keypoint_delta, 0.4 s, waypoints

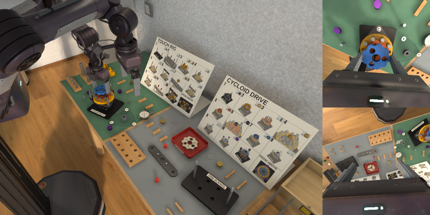R -107 470 630, 0 100 0, -45 0 89, 110. L -311 731 929, 0 100 1, 87 1 -48, 74. Base. Camera 869, 0 68 73, 100 0 0

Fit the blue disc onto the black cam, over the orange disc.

R499500501501499500501500500 L499503502493499503510500494 B500500500
